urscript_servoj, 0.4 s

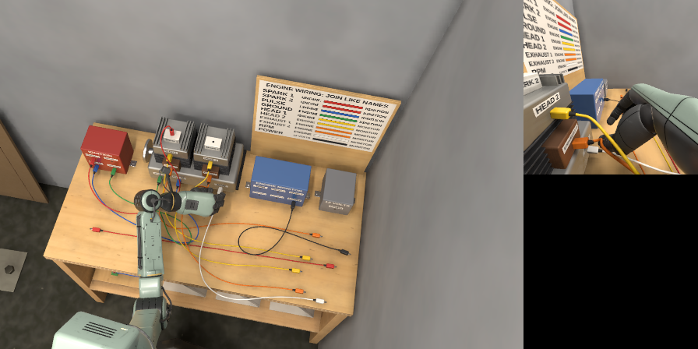R joints -23 21 92 -61 -94 112, 698 27 123, 63 -22 -74, -10 -97 21, 14, tips 22 31 150, 21 76 150, 8 53 89, -14 48 79. Torso joints 588. Base. Camera 35 -247 1746, 43 8 -90, 30 -95 6
servoj([-0.3932, 0.3678, 1.6064, -1.0685, -1.6479, 1.9566])
rq_move(224)
set_thumb([0.022, 0.031, 0.150])
set_index([0.021, 0.076, 0.150])
set_middle([0.008, 0.053, 0.089])
set_ring([-0.014, 0.048, 0.079])
set_torso([0.588])
set_base([0.000, 0.000, 0.0000])

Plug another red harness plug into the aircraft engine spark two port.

servoj([-0.2703, 0.4151, 1.8620, -1.0143, -1.6328, 1.3894])
rq_move(235)
set_thumb([0.020, 0.036, 0.149])
set_middle([0.007, 0.053, 0.089])
set_ring([-0.013, 0.048, 0.080])
set_base([0.000, 0.000, -0.0001])
